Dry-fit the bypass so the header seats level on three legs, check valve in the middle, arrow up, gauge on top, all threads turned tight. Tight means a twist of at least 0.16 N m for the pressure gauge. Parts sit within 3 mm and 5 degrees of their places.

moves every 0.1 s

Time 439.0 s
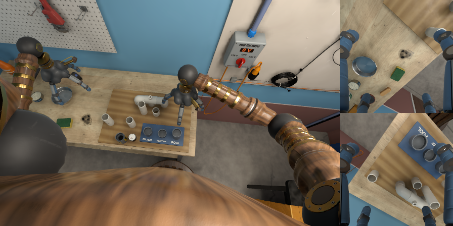C567 R520707351500600500402500520195t500390679i609500679m500609679r391500679e609644296 L361697376500600500598500480195t500610679i610500679m500390679r390500679e367640272

R501499498 L501499498
B499501503
B497503512
B494505523
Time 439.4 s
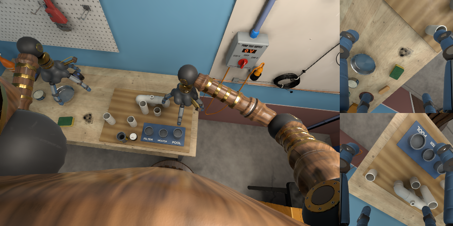C568 R519707350500600500402500520195t500390679i609500679m500609679r391500679e608644294 L360696375500600499598500480195t500610679i610500679m500390679r390500679e366640273

R499499498 B490508534
L498499497 B487511545
B484513554
B482514562
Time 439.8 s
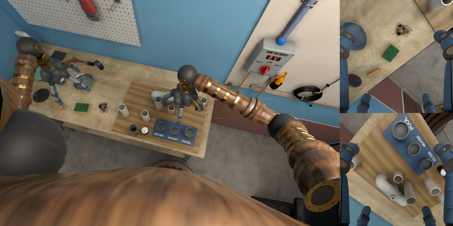C568 R519707350500600500402500520195t500390679i609500679m500609679r391500679e611644293 L360697375500600500598500480195t500610679i610500679m500390679r390500679e368640275

B480515568
B479516573
B478517576
B477517577
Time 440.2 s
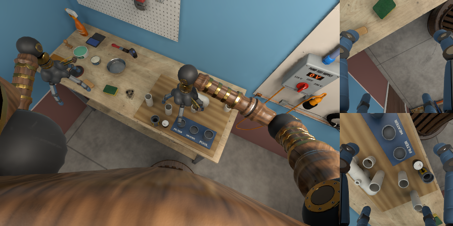C568 R520707350500600500402500520195t500390679i609500679m500609679r391500679e612644293 L361697375500600500598500480195t500610679i610500679m500390679r390500679e369640276

B478516576
B479516573
B480516569
B481514563
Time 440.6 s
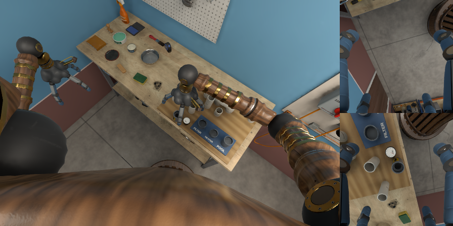C567 R520707351500600500402500520195t500390679i609500679m500609679r391500679e612644294 L361697376500600500598500480195t500610679i610500679m500390679r390500679e369640276

B484512556
B487511547
B490509537
B493506526
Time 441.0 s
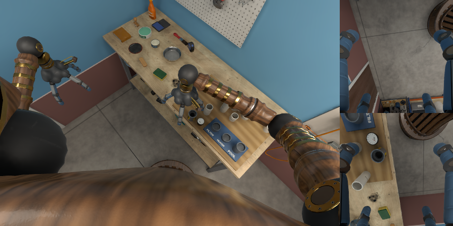C567 R521707351500600500402500520195t500390679i609500679m500609679r391500679e611644296 L362697376501600500598499480195t500610679i610500679m500390679r390500679e369640274

B496503514
hold
hold
hold
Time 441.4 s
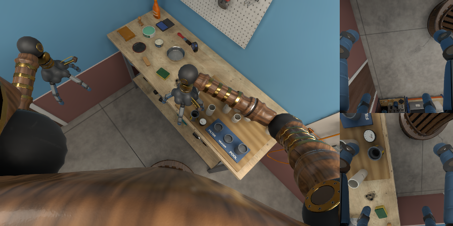C567 R520707351500600500402500520195t500390679i609500679m500609679r391500679e609644296 L361697376500600500598500480195t500610679i610500679m500390679r390500679e367640272

hold
hold
R506501497500502500500t500502500i498500500m500498500r502500500
R515503496501504500500t500508500i493500500m500492500r508500500 L501499498
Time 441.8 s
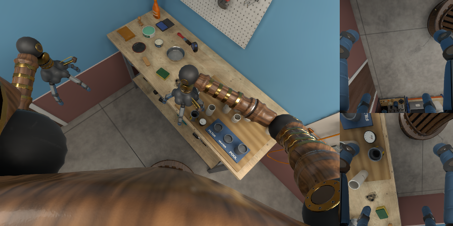C567 R522708350500600500403500522195t500392679i608500679m500608679r392500679e609645295 L361697376500600500598500480195t500610679i610500679m500390679r390500679e367640272

R529507495501507500500t500512500i488500500m500488500r512500500
R542510493500510500500t500510500i489500500m500489500r511500500 L503498499
R550512492500513500500t500508500i489500500m500489500r511500500
R552513492500514500500t500505500i489500500m500489500r511500500
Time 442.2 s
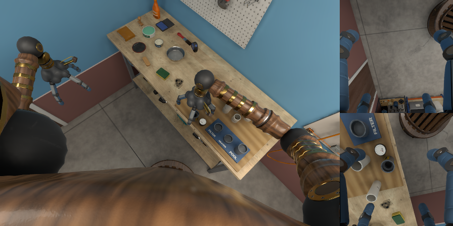C567 R540713348500600501408500538167t500406679i593500679m500593679r407500679e618647282 L361696376500600500598500480195t500610679i610500679m500390679r390500679e366640272

R552514491499514500500t500505500i489500500m500489500r511500500
R552514491499514500500t500506500i489500500m500489500r511500500e523499468
R552513492500514499500t500507500i489500500m500489500r511500500
R553513492500514499500t500508500i489500500m500489500r511500500
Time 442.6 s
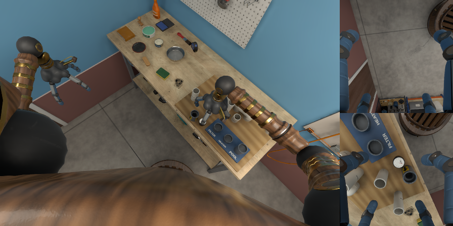C567 R560718345500600500416500555149t500412679i581500679m500581679r419500679e629647266 L361696376500600500598500480195t500610679i610500679m500390679r390500679e366640273

R553514491500514500500t500509500i489500500m500489500r511500500
R554514491500514500500t500509500i489500500m500489500r511500500
R554514492500514499500t500509500i488500500m500488500r512500500
R554513492499514499500t500509500i488500500m500488500r512500500
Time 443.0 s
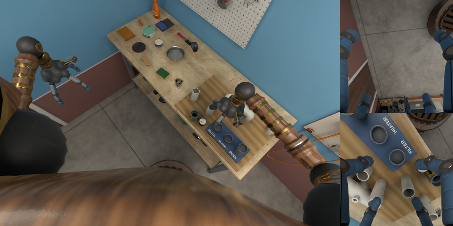C567 R586725342500600501432500574120t500425679i565500679m500565679r435500679e635646251 L361696376500600500598500480195t500610679i610500679m500390679r390500679e366640273

R553513491499514500500t500509500i488500500m500488500r512500500
R552514492500514500500t500511500i487500500m500487500r513500500
R552514492500514499500t500512500i487500500m500487500r513500500
R553513491500514499500t500512500i489500500m500489500r511500500
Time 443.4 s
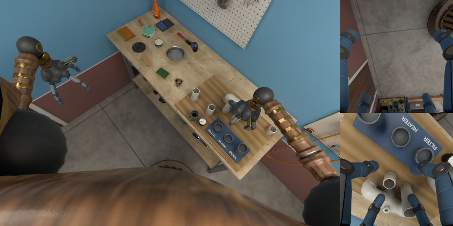C567 R609732339500600500450500586091t500439679i550500679m500550679r450500679e638645241 L361696376500600500598500480195t500610679i610500679m500390679r390500679e366640273

R553513491501515500500t500513500i494500500m500494500r506500500
R553514492501515500500t500513500i496500500m500496500r503500500
R553514492500514499500t500504499i493500498m500493498r507500498
R553513492500514499500t500511496i481500493m500481493r519500493
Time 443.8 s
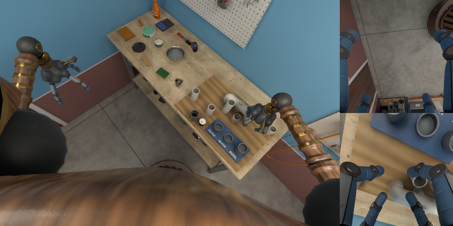C567 R632738336500600500470500595071t500451679i542500678m500542678r458500678e638644234 L361696376500600500598500480195t500610679i610500679m500390679r390500679e366640273

R553513491500514500500t500503499i498500499m500498499r502500499
R553514491500514500500t500509498i493500498m500493498r507500498
R552514491500514499500t500499502i511500504m500511504r489500504e504496503
R551513492501514499500e505495506
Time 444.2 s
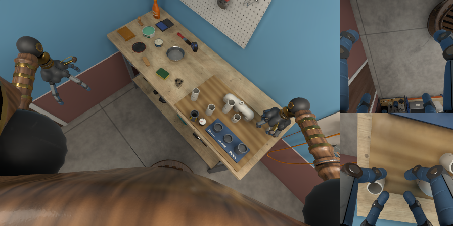C567 R655744332499600499492500600062t500458678i539500678m500539678r461500678e639643234 L360696376500600500598500480195t500610679i610500679m500390679r390500679e366640273

R549512493501513499500i508500502r492500502
R543511493500511499500
R531507495500508499500t500499500m500501500
R519504496501505499500
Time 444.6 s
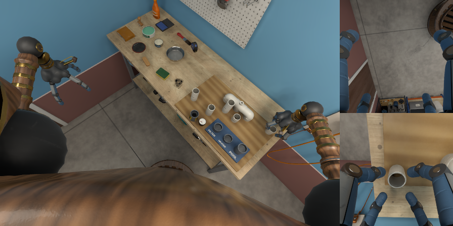C567 R672749330499600500507500600070t500455679i544500679m500545679r456500679e640642237 L360696376500600500598500480195t500610679i610500679m500390679r390500679e365640273

R508501498
R501500499500501499500
R499499499
hold
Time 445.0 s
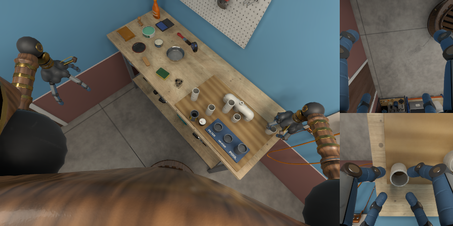C567 R673749330500600500509500600070t500455679i544500679m500545679r456500679e640642237 L360696376500600500598500480195t500610679i610500679m500390679r390500679e366640273

hold
hold
R497503500t500505500i495500500m500494500r505500500
R495507501
R495514500t500505500m500494500r505500500
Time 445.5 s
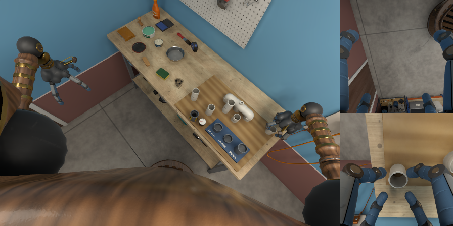C567 R672751330500600500508500600062t500459679i541500679m500541679r459500679e640643238 L360696376500600500598500480195t500610679i610500679m500390679r390500679e366640273

R496520500t500505500i495500500m500494500r505500500
R498518500t500505500i495500500m500494500r505500500
R499511499t500505500i495500500m500494500r505500500
R501505498t500505500i495500500m500494500r505500500
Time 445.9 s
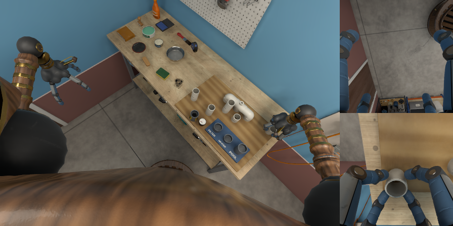C567 R671758330500600500508500600049t500465679i536500679m500534679r464500679e637645241 L360697376500600500598500480195t500610679i610500679m500390679r390500679e366640273

Rt500505500i495500500m500494500r505500500
Rt500505500i495500500m500494499r505500500
Rt500499500i495500500m500499499r501500500
Rt500503498i496500498m500494497r504500498
Rt500508496i490500495m500487494r511500495
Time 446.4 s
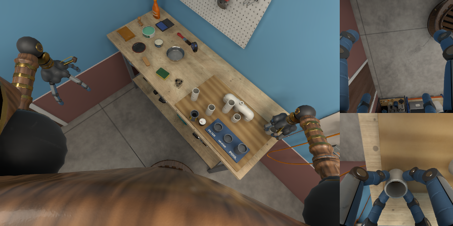C567 R671759330500600500508500600045t500467679i531500679m500531679r467500679e637645241 L360697376500600500598500480195t500610679i610500679m500390679r390500679e366640273

Rt500513494i485500492m500481491r518500492
Rt500513494i483500492m500480491r518500491
R499496499e504497500
R499490499e505496497
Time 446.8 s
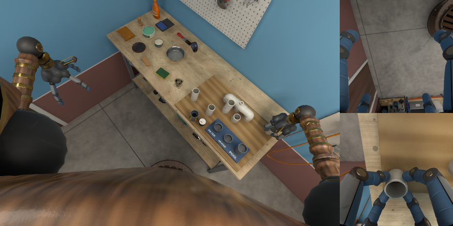C567 R671758330500600500508500600042t500469678i530500678m500530679r469500678e638644241 L360696376500600500598500480195t500610679i610500679m500390679r390500679e366640273

R492483497e502498491
R478480494e498502483
R464481492e493506478
R455484490e489509477
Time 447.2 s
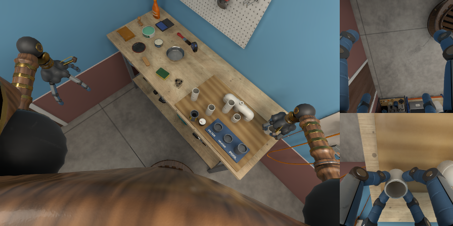C567 R664752329500600500508500600041t500469678i530500678m500530679r469500678e637645233 L360696376500600500598500480195t500610679i610500679m500390679r390500679e365640273

R450486490
R448487490
R449487490
R450487490e497500487
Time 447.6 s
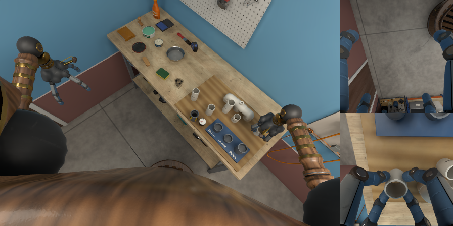C567 R640744325501600501508499600041t500469678i530500678m500530679r469500678e630650223 L361697376500600500598500480195t500610679i610500679m500390679r390500679e366640273

R449487489e516486493
R450488489e528477500
R450488488e522482504
R449488489e515487507
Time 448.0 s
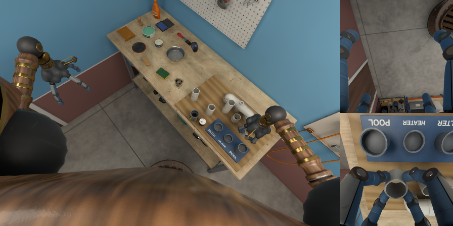C567 R618739320501600501509499600041t500469678i530500678m500530679r469500678e638643221 L361697377500600500598500480195t500610679i610500679m500390679r390500679e366640273

R451493489e510492510
R456501490
R467508492
R483511496
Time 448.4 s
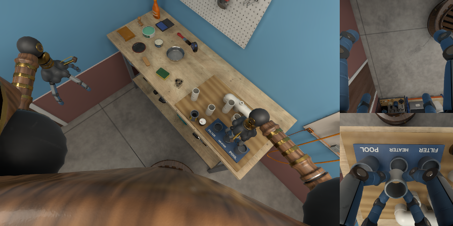C567 R600738317501600500509500600041t500469678i530500678m500530679r469500678e639643223 L361697376500600500598500480195t500610679i610500679m500390679r390500679e366640273

R495510498
hold
hold
hold
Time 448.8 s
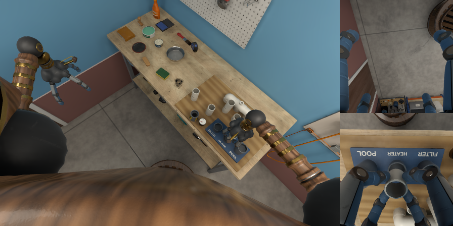C567 R598741316500600500508500600041t500469678i530500678m500530679r469500678e638644224 L361697376500600500598500480195t500610679i610500679m500390679r390500679e366640273

hold
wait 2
R501499498
hold
hold
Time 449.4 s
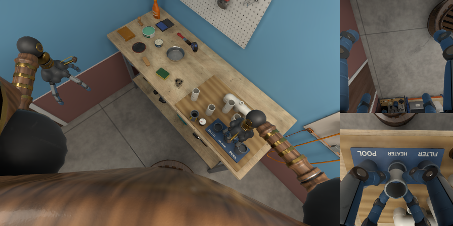C567 R598741316500600500508500600041t500469678i530500678m500530679r469500678e638644223 L361697376500600500598500480195t500610679i610500679m500390679r390500679e366640273

hold
R499504499
R498509499
R498513499
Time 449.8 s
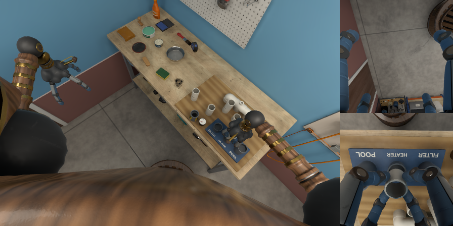C567 R597744316500600500508500600041t500469678i530500678m500530679r469500678e637645224 L361697376500600500598500480195t500610679i610500679m500390679r390500679e366640273

R498515499i484499492m500482492r516501493
R499514498
R500512498
R501511499
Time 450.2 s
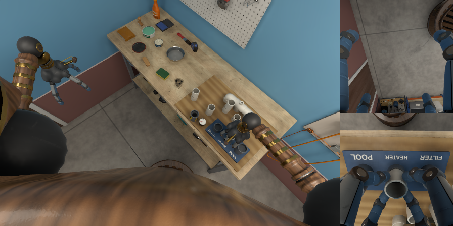C567 R597750316500600500508500600041t500469678i530500678m500530679r469500678e635646225 L361697376500600500598500480195t500610679i610500679m500390679r390500679e366640273

R501510499t500510496i488499495m500486494r513500495
R500510498t500503499i496500498m500495498r504500498
R500508498t500499500i501500500m500501500r499500500
hold
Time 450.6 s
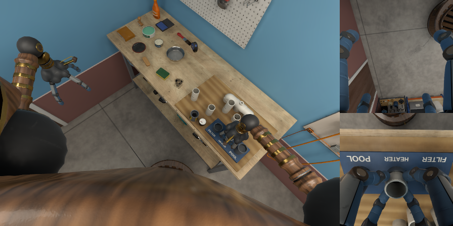C567 R597754316500600500508500600044t500467679i532500678m500532679r467500679e634647225 L361697376500600500598500480195t500610679i610500679m500390679r390500679e366640273

R500501499
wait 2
R501499499t500498500i502500500m500501500r499500500
R501497499t500497500i503500500m500503499r498500499
R501493499t500491500i509500500m500511499r491499499
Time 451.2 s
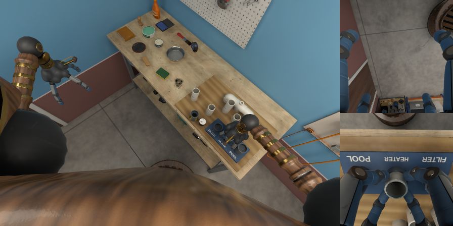C567 R597754316500600500508500600048t500465679i533500678m500533679r466500678e634647226 L361697376500600500598500480195t500610679i610500679m500390679r390500679e366640273

R500487499500499500500t500487500i513500500m500515499r487500500
R496477502t500487500i514500501m500514500r486500501
R489471507500498500500
R478477516500498500500
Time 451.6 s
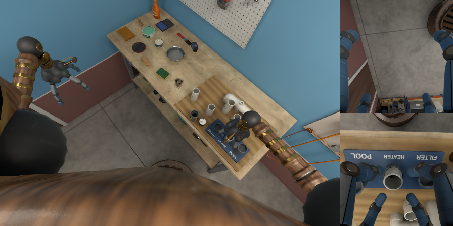C567 R594745318500600500506500600078t500451679i548500679m500548678r452500679e636646227 L361697377500600500598500480195t500610679i610500679m500390679r390500679e366640273

R466486524500498500500i502500500
R460492528500498500500
R460495529500497500500
R460496528
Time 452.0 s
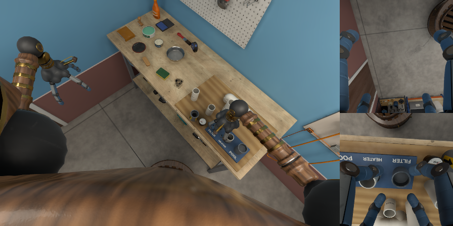C567 R578740330500600500503500600080t500450679i549500679m500549679r451500679e628652240 L361697376500600500598500480195t500610679i610500679m500390679r390500679e366640273

R460496528501498500500
R460496528501497500500
R461496527501497500500
R460497528501498500500e463513531
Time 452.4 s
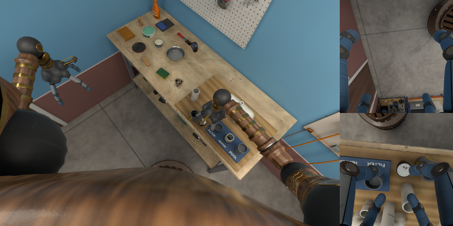C567 R560739343500600499499501600080t500450679i549500679m500549679r450500679e616658255 L361697376500600500598500480195t500610679i610500679m500390679r390500679e366640273

R461499528501498500500e453517524
R466506524501498500500e459512521
R473512519502498500500
R485513511
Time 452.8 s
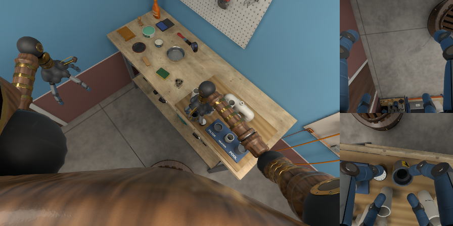C567 R545741354500600499496501600080t500450679i549500679m500550679r450500679e600663265 L361697376500600500598500480195t500610679i610500679m500390679r390500679e367640272

R496512504502499500500
R502506501
hold
hold
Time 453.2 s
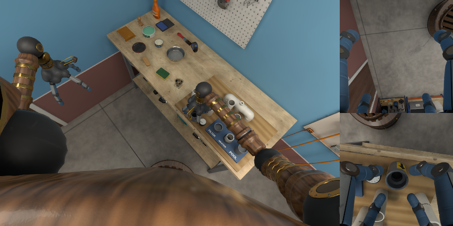C567 R544744355500600500495500600080t500450679i549500679m500550679r450500679e598663267 L361697376500600500598500480195t500610679i610500679m500390679r390500679e366640272

hold
R500504499t500502500i497500500m500498500r503500500
R500509499t500504500i495500500m500496500r505500500
R501515499t500504500i495500500m500496500r505500500
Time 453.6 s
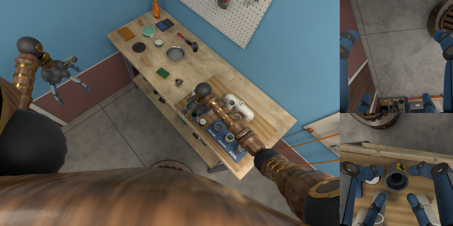C567 R543747355500600500495500600076t500452679i547500679m500548679r453500679e598663267 L361697376500600500598500480195t500610679i610500679m500390679r390500679e367640273

R502519499t500504500i495500500m500496500r505500500
R502517499t500504500i495500500m500496500r505500500
R501510499t500504500i495500500m500496500r505500500
R500504498t500504500i495500500m500496500r505500500
